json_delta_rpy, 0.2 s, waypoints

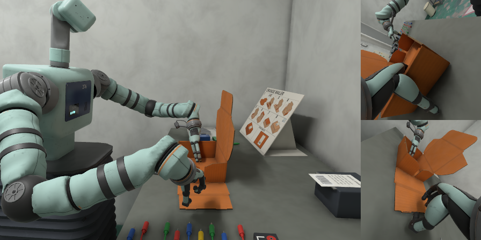R 532 -264 34, 10 15 -98, 52 84 18, 22, tips 14 15 90, 13 64 91, 5 37 62. L 534 116 14, 22 3 -98, -6 100 2, 79, tips 13 6 105, 17 -85 106, 4 -85 105. Base. Camera 540 -848 368, -8 98 -20, 100 8 0

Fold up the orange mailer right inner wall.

{"right": {"position": {"x": 33.1, "y": 3.7, "z": -13.0}, "rotation": {"roll": -0.2, "pitch": 0.5, "yaw": 4.4}, "thumb": {"thumb_x": -0.1, "thumb_y": 0.4, "thumb_z": 0.0}, "index": {"index_x": -0.8, "index_y": 0.5, "index_z": 0.2}, "middle": {"middle_x": 0.0, "middle_y": 0.1, "middle_z": -0.1}}, "left": {"position": {"x": 0.6, "y": 0.0, "z": -8.4}, "rotation": {"roll": 1.6, "pitch": 0.5, "yaw": 0.0}, "grip": 0.95, "thumb": {"thumb_x": 0.1, "thumb_y": -0.1, "thumb_z": 0.1}, "index": {"index_x": 4.4, "index_y": 0.6, "index_z": 0.4}, "middle": {"middle_x": -0.2, "middle_y": -0.6, "middle_z": 0.2}}, "base": {"forward": -0.1, "left": 0.0, "turn_left": 0.0}}
